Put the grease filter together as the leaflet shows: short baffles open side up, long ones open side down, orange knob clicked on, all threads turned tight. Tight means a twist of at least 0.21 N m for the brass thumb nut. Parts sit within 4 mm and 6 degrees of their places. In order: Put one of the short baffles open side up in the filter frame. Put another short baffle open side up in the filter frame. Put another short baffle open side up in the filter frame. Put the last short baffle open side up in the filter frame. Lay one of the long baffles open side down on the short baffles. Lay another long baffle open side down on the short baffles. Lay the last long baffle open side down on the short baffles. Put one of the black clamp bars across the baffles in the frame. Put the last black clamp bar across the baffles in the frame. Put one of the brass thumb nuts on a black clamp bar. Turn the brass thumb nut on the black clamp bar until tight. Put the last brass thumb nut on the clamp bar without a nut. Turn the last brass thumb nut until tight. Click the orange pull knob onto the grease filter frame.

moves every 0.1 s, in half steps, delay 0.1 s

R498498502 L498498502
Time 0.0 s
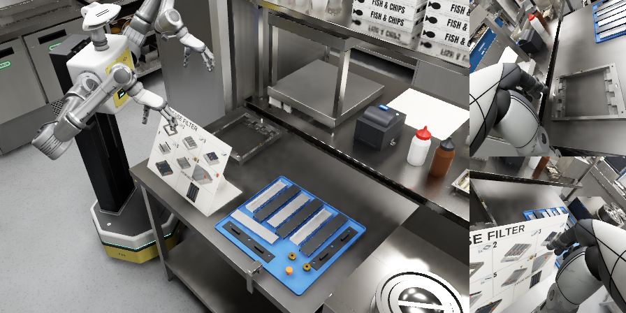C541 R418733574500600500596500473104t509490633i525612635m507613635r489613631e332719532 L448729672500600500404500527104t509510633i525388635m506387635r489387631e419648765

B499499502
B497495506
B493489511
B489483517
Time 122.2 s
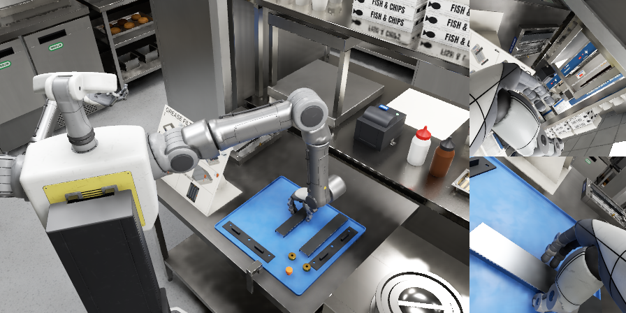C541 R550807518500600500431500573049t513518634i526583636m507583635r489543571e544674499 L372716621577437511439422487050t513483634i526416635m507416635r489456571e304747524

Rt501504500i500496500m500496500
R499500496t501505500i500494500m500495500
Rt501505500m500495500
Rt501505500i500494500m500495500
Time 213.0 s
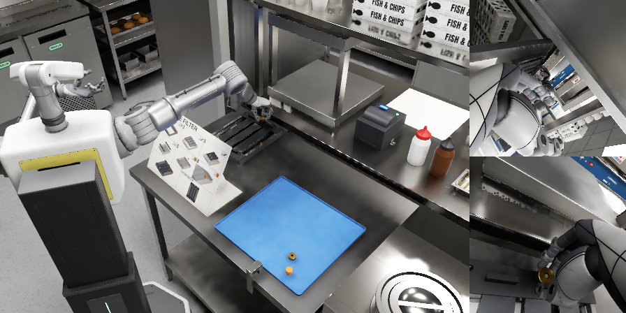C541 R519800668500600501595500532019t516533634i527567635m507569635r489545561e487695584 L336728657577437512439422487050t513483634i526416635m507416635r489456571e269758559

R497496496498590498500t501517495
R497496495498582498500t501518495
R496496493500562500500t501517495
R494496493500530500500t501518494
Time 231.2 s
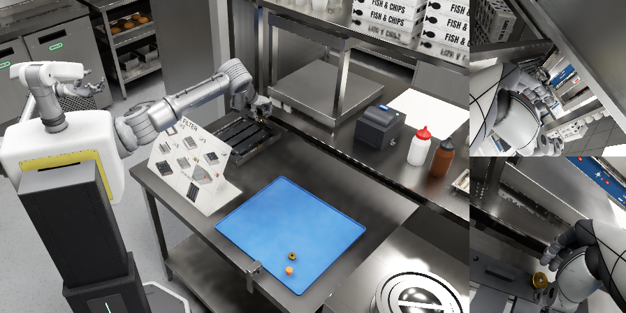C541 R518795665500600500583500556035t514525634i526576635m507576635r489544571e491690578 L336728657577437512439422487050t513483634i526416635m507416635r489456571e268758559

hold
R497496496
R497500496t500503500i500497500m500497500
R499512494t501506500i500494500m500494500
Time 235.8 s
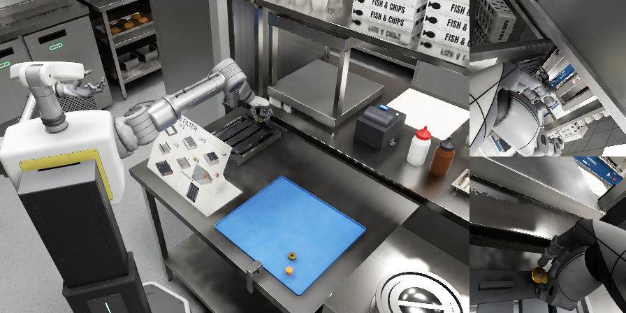C541 R518796664500600500597500523020t516533633i528572636m506565634r489546560e486692584 L336728657577437512439422487050t513483634i526416635m507416635r489456571e268759560

R518438441500466500500i499504500r500497507
R526454427500462500500i498501499m501506501r500497507
R530468420500462500500r500499506
R530476418500462502500t500499500r500500504
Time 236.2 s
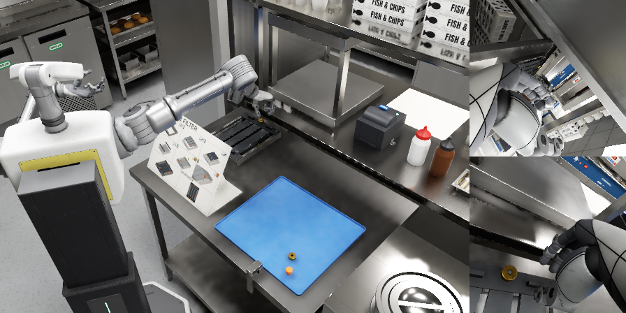C541 R522783654500600500590500544033t515526634i526577636m506574635r489543566e497682567 L336727657577437511439422487050t513483634i526416635m507416635r489456571e268759559

R530478418500462502500m500501500r500501503
R530476418500462500500
R531474416498460500500r500500501
R531476416498460502500
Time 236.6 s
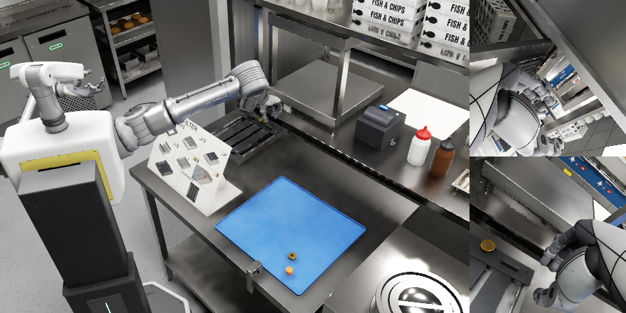C541 R529778637501600500574499568034t514526634i525576635m507576635r489544571e505676545 L336728657577437512439422487050t513483634i526416635m507416635r489456571e268758560

R530478412500462502500
R526480411500462502500
R523482407500462502500
R523486403500462500500
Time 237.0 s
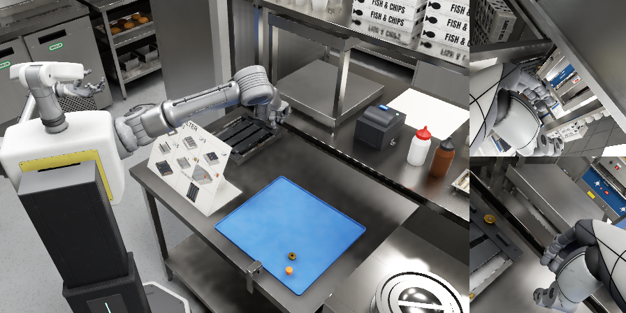C541 R535773619500600500551500586034t514526634i525576635m507576635r489543571e507670526 L336728657577437511439422487050t513483634i526416635m507416635r489456571e268758560

R522488399498462500500
R517492396498462502500
R514496391500462502500e489478455
R511498387500462502500e487480458
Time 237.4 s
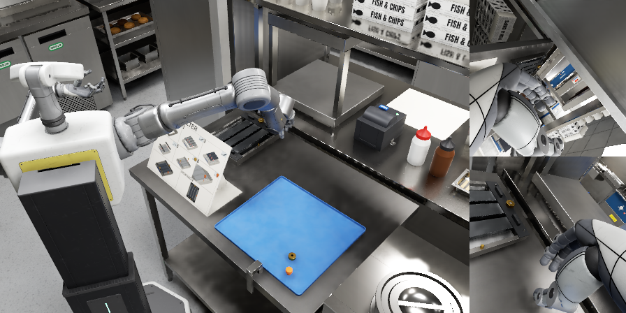C541 R539771598501600500525500597034t514526634i525576635m507576635r489543571e505664512 L336728657577437512439422487050t513483634i526416635m507416635r489456571e268758560

R507502386500464500500
R502508383498466500500
R500510384498466502500e490482490
R498510384498466502500e493476514
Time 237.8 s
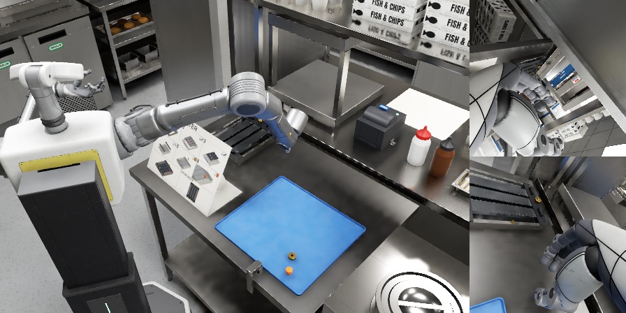C541 R541771574501600501498499600034t514526634i525576635m507576635r489543571e502661501 L336728657577437512439422487050t513483634i526416635m507416635r489456571e268758560

R496512386498466500500e496478529
R497514388498466500500e500486541
R496516386498464500500e507496554
R496516384498464500500e512506575
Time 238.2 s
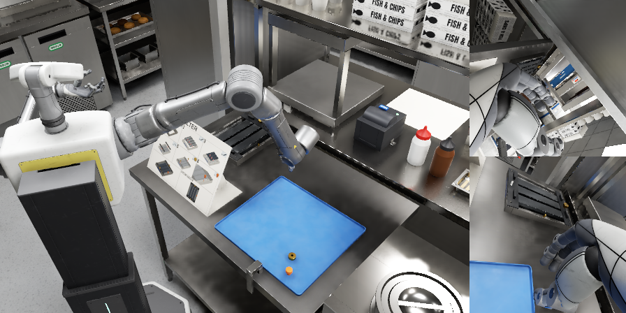C541 R540774550501600501472499596034t514526634i525576635m507576635r489543571e500657504 L336728657577437512439422487050t513483634i526416635m507416635r489456571e269758560

R495516387498464500500e518522603
R493518389498462500500e523546608
R493520389498462500500e526566593
R493520391498462500500
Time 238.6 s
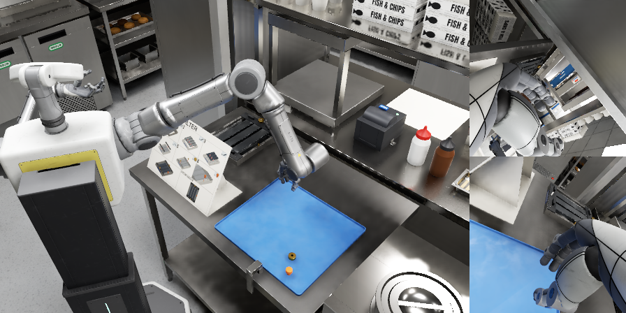C541 R539777527501600501447499585034t514526634i525576635m507576635r489543571e504661522 L336728657577437512439422487050t513483634i526416635m507416635r489456571e269758560

R493520389498460500500
R493520391498460500500
R492520393496462501500e521572502
R491522398498462500500e517560484
